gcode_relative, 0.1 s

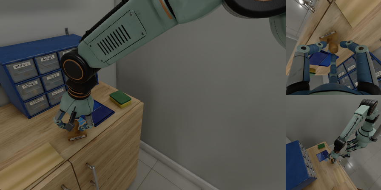R 364 580 871, 17 26 -95, 54 78 31, 41, tips 0 -29 146, 25 14 147, -24 14 146. Camera -38 445 1271, 79 -18 -58, -17 -98 8

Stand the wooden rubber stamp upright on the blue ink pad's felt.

G91 G1 X0.0 Y0.0 Z0.0 A0.0 B0.0 C0.0 S41.6
